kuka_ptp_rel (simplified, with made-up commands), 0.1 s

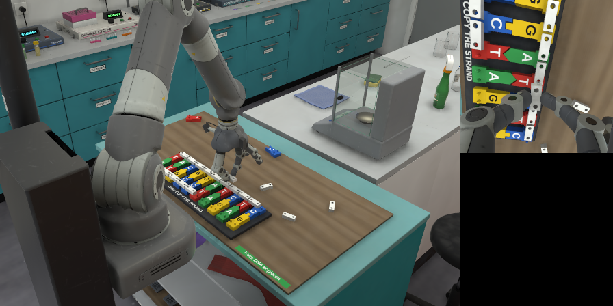R joints -40 42 -13 108 7 35 0, 528 256 102, 4 1 -100, 99 13 4, 11, tips 0 -19 176, 30 117 164, 0 16 178, -30 111 168. Torso joints 880. Base. Camera -263 -697 945, 54 65 -53, 77 -64 0

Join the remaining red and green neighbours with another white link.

PTP_REL {A1 -2.75, A2 -1.22, A3 -0.42, A4 3.11, A5 1.31, A6 -1.98, A7 3.81}
GRIP(0.0)
